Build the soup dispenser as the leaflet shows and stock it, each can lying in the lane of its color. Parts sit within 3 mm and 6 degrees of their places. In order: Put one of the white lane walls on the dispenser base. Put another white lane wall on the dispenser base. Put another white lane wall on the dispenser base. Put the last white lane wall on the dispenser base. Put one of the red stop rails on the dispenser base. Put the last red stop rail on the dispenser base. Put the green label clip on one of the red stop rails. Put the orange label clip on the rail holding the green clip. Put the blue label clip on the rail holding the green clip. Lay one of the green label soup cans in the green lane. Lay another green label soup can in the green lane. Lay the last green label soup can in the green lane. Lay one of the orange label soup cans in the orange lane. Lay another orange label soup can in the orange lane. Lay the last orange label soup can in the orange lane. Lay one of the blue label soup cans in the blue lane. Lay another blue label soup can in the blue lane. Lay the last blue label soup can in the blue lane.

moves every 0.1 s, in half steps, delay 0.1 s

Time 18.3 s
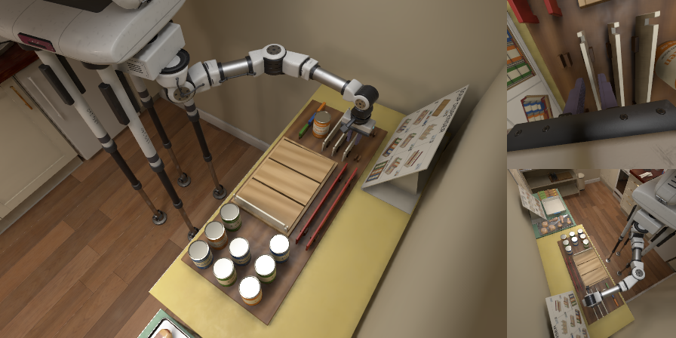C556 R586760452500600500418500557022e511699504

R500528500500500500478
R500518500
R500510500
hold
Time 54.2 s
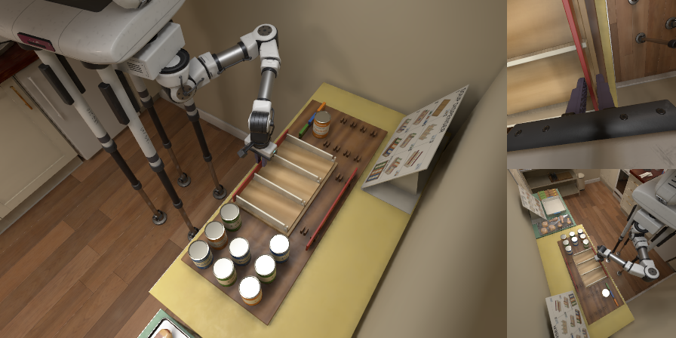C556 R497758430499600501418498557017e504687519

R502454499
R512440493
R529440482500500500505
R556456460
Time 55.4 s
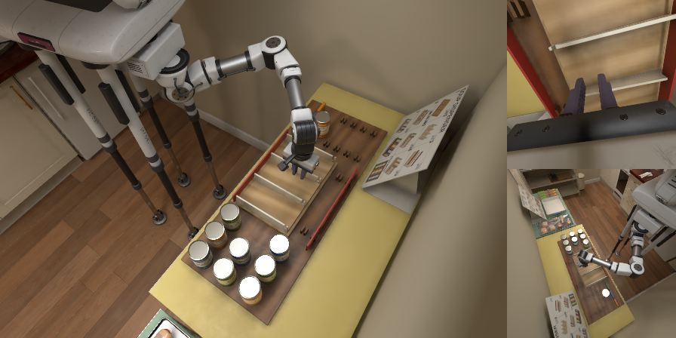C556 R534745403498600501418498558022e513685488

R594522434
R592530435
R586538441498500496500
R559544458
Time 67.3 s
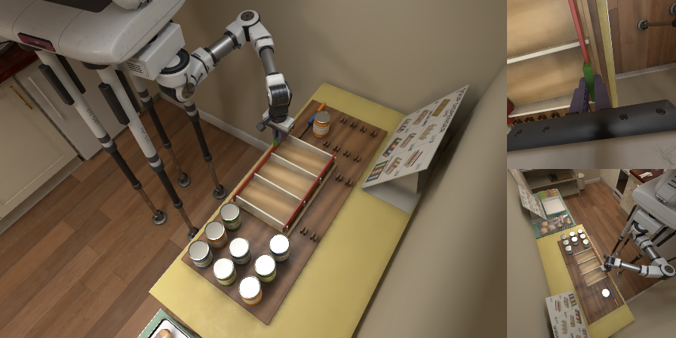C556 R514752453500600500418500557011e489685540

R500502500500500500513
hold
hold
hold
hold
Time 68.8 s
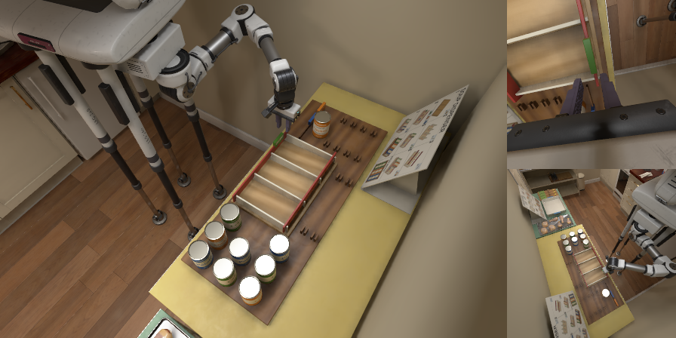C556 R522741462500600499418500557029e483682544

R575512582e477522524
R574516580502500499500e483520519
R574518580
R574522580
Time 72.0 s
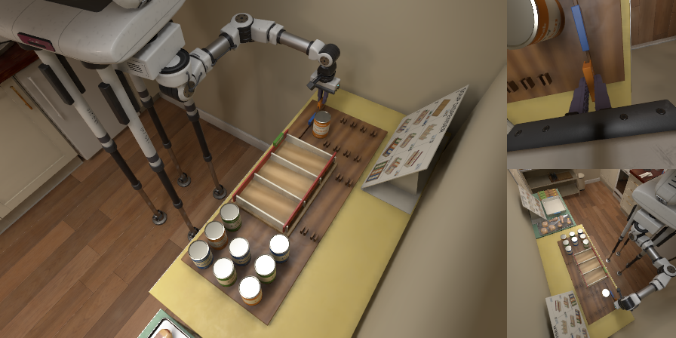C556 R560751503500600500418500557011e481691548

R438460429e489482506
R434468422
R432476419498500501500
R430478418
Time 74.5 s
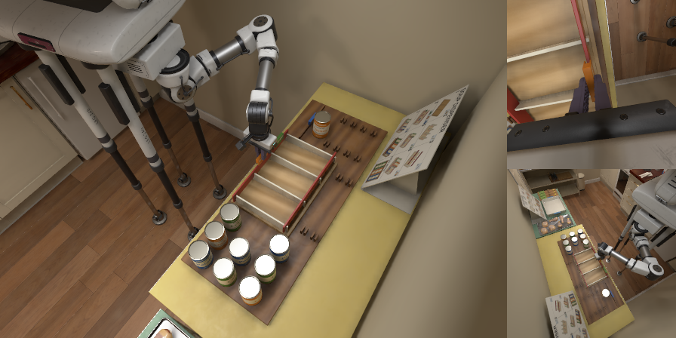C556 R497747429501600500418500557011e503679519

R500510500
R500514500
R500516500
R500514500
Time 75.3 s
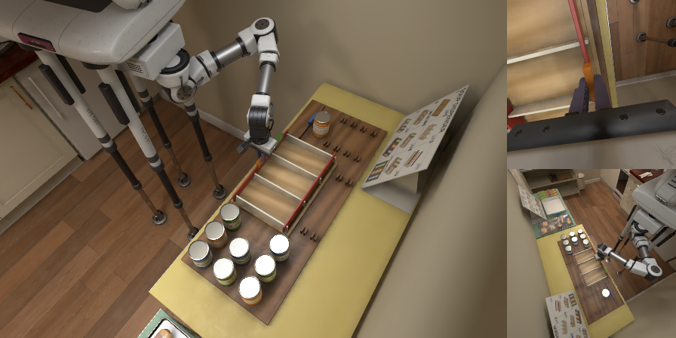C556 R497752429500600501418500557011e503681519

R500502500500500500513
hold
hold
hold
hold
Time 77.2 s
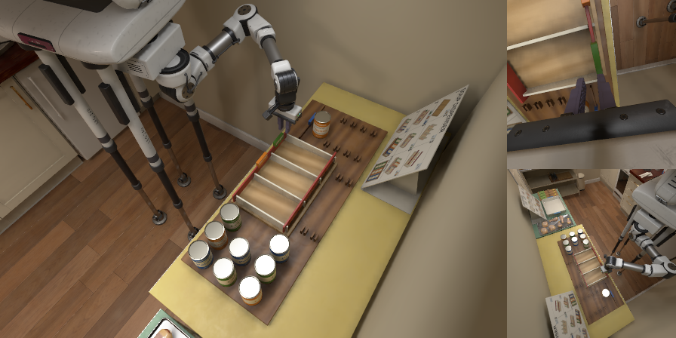C556 R523739458500600500418499558020e486680541

R572500581
R571504580
R571506580
R573510579499500498500
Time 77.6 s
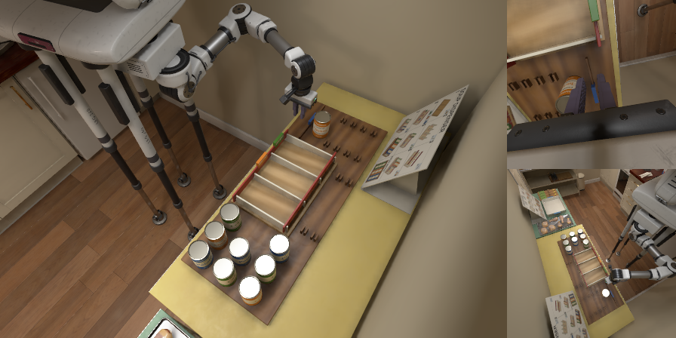C556 R538739475499600500418499558020e482682546

R570516578
R560528567
R547542552
R526562527
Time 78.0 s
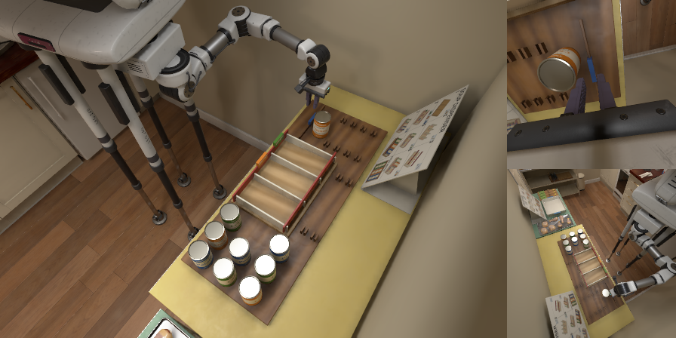C556 R551745489500600499418500557020e481687548

R509576509
R500570500e502544504
R499554498e503536501
R499530498e504518498
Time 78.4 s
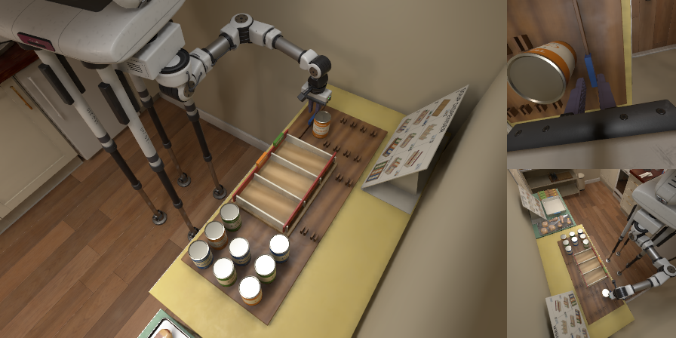C556 R552759491500600500418500557020e481695548

Re500504500
hold
hold
R500506500
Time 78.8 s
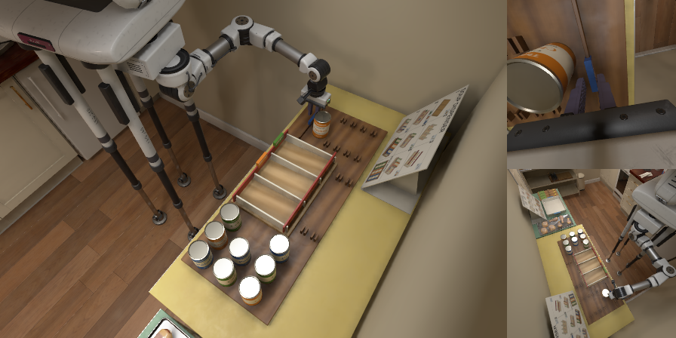C556 R552760491500600500418500557020e482695548

R500514500
R500522500
R500526500
R500522500
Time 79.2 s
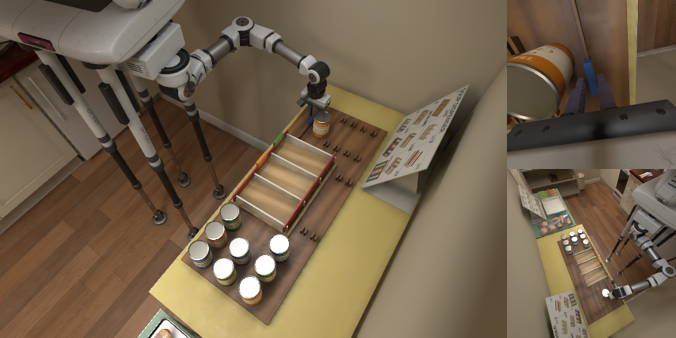C556 R552764491500600500418500557020e482697548

R500516500
R500510500
R500506500
hold
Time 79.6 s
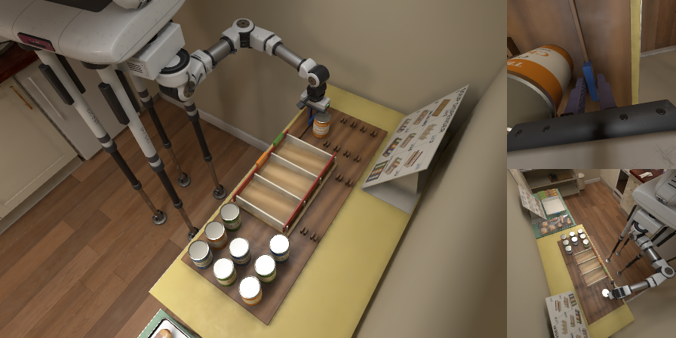C556 R552766491500600500418500557020e482698548

hold
R500500500500500500480
hold
hold
hold
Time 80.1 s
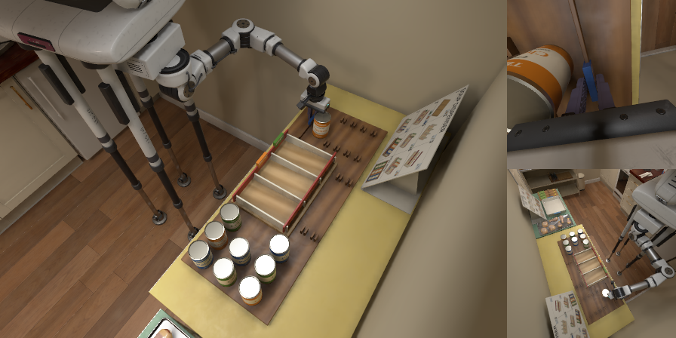C556 R552767491500600500418500557011e482698548

hold
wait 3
R498480501
R498456501
R501432502
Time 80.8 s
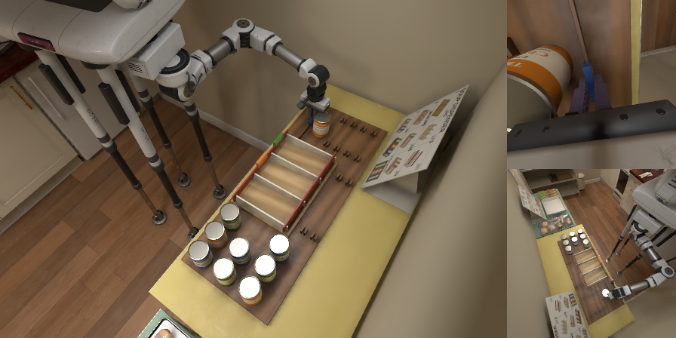C556 R552764491500600500418500557011e481696548

R500420500
R500414500
R498416496501500502500
R481430478
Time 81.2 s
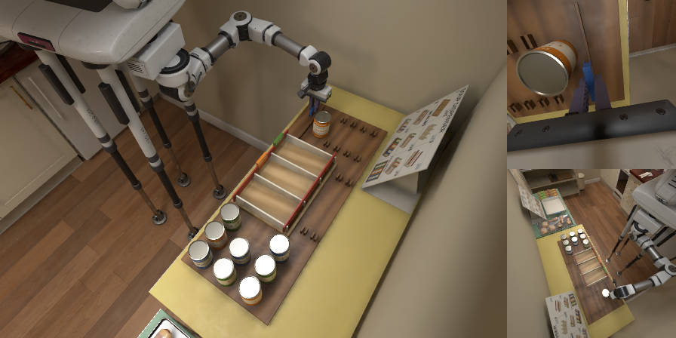C556 R552747491500600500418500557011e481687548

R462446452
R444464432
R434474422
R430484418
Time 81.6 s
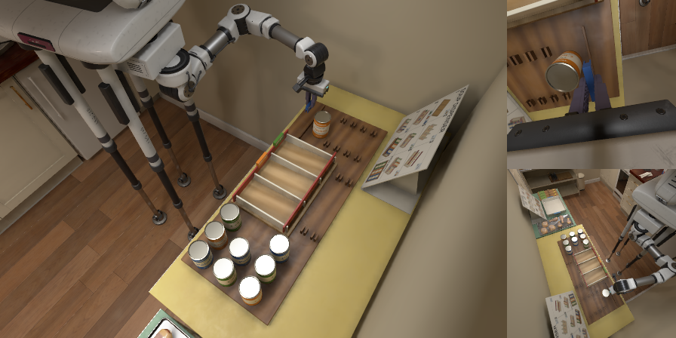C556 R543737480500600500418500557011e481681546

R430488418
R429492416
R430494415
R430496415
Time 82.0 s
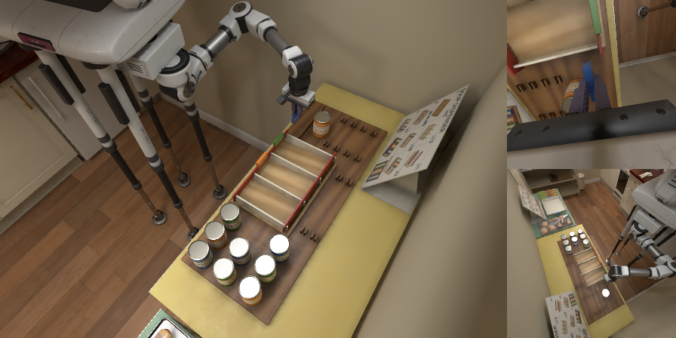C556 R528734463500600501418500557011e486678541

R430498418
R430500418
R430502418
R431504417
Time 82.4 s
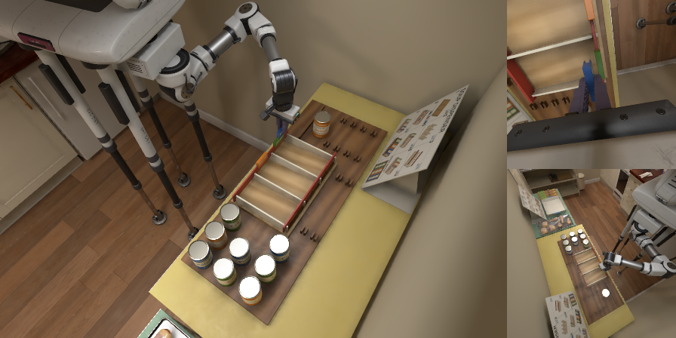C556 R513734445500600501418500557011e493674532

R431506417
R430508418
R430512418
R430516418
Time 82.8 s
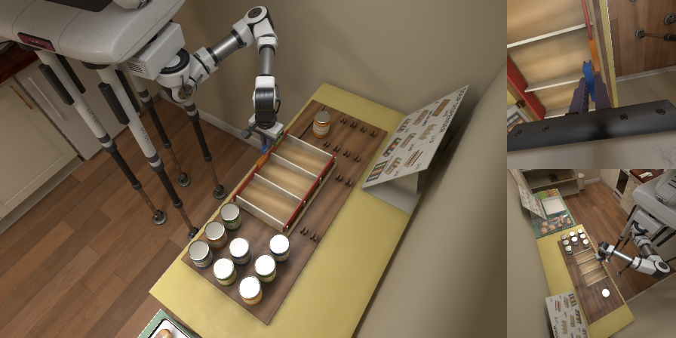C556 R499735428500600501418500557011e502671516

R432518419
R436526421
R441534430
R461542453
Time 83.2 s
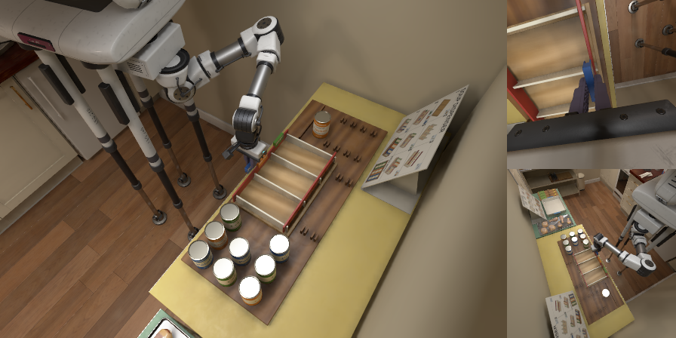C556 R485740411500600501418500557011e509671495

R481542478
R494526494
hold
hold
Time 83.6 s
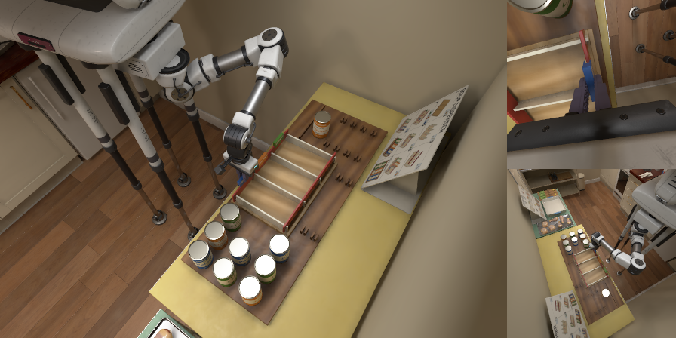C556 R481747406500600500418500557011e510673491

R501502502
R501506502
R500510500
R499512498497500499500
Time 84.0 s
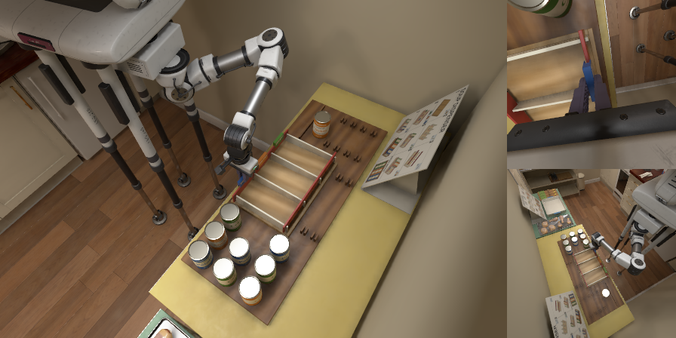C556 R481748407500600500418500557011e511673491

R500514500
R501514502500500500500
R500514500
R500512500
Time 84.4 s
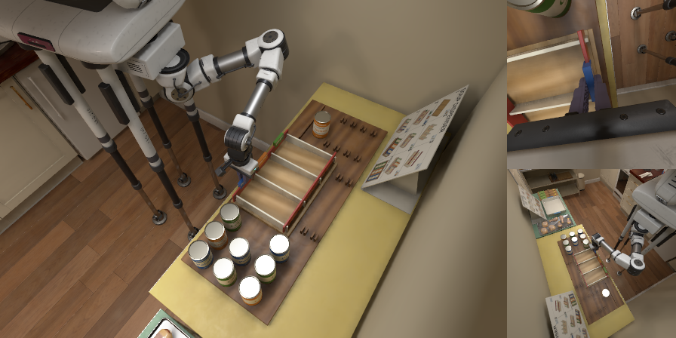C556 R481751406500600500418500557011e511675490

R500506500
R500502500
hold
hold
R500502500500500500513
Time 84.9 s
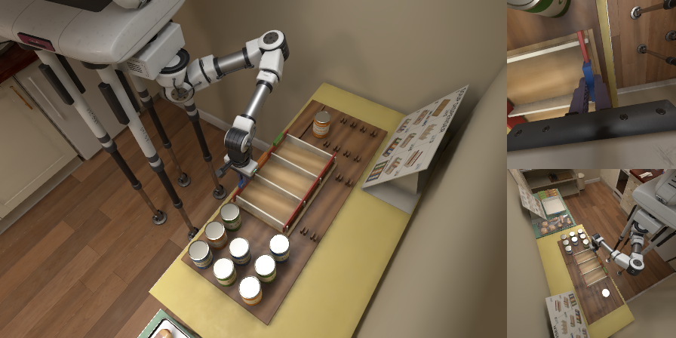C556 R481752406501600500418500557011e511675490

hold
hold
hold
hold
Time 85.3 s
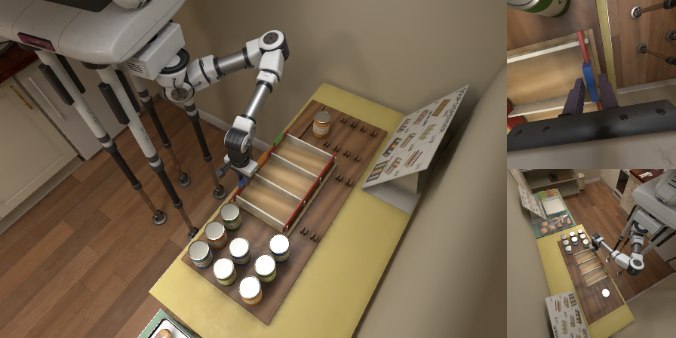C556 R481752406501600500418500557024e511675490

hold
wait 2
R500480500
R499458498498500501540
R498448492493500504540
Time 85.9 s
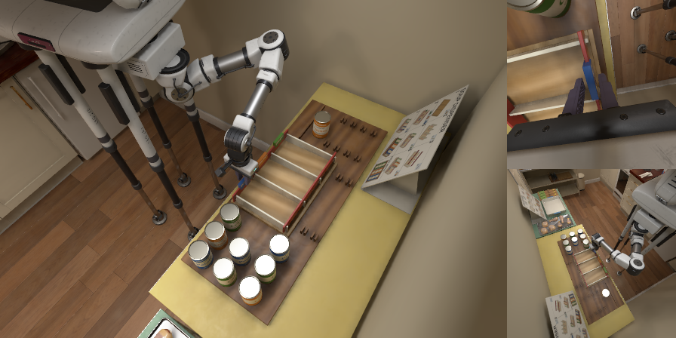C556 R481748406500600500418501557024e510673491

R494452481487500509540
R487466464479500516540
R481480449474500519540
R479488441470500521540
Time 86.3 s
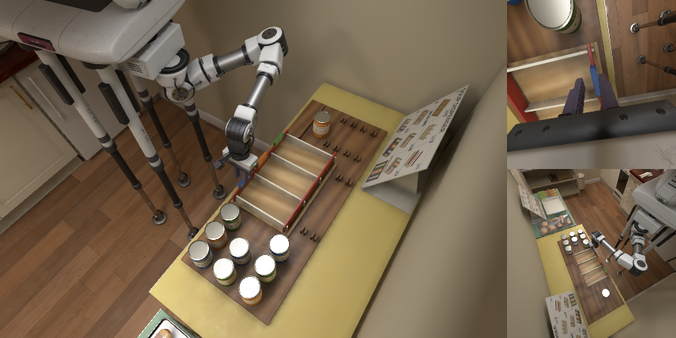C556 R478740400491599486418500557025e511677494

R478490439469500522540
R478492439469500522540
R479494441469500522533
R476496440469500522500
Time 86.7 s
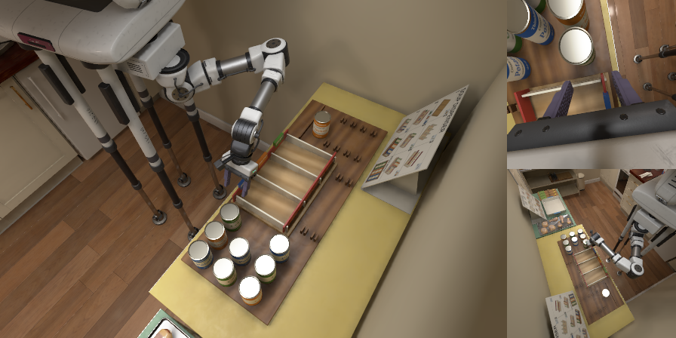C556 R473739387476590465418500558071e513689495

R477498442470500524500
R478502444469500522500
R483508448470500521500
R487518464478500514500
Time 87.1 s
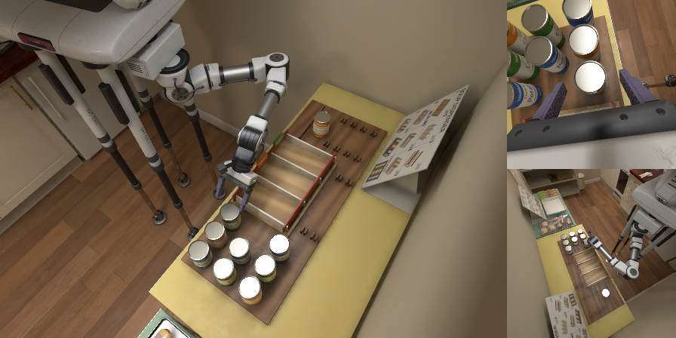C556 R469739375462576447418499558087e513704494

R492524482487500509500
R496518493
hold
hold
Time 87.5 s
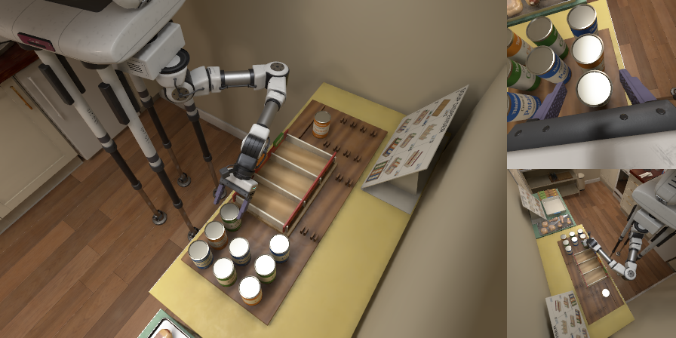C556 R468743373459571443418499558087e513710494

hold
R502512504
R502526504498500501500
R502550504
R501568502
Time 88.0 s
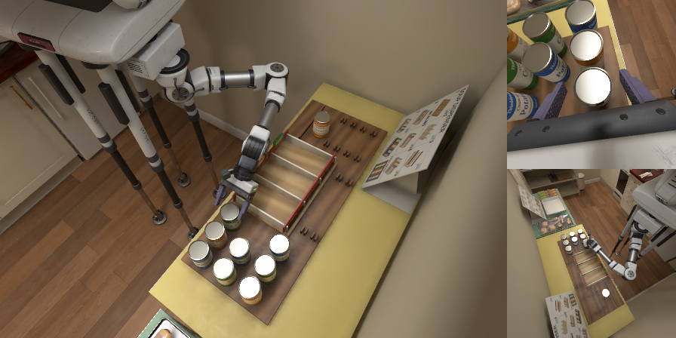C556 R468748373459571442418500558087e512713496

R500572500
R500558500499500498460
R500536500500498500460
R500516500500500500460
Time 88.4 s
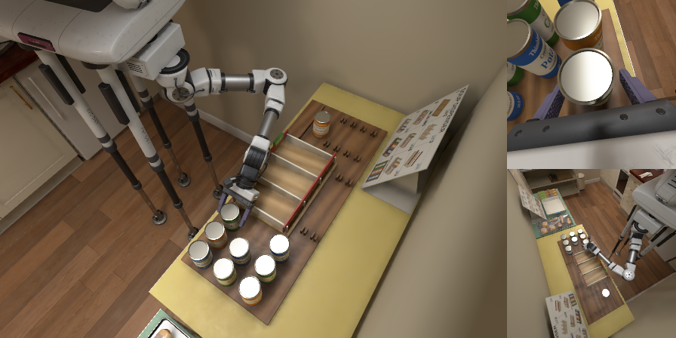C556 R469760373459570442418500557087e511719496

hold
R498502501500500500460
R498500501500498500490
R498500501502500499490
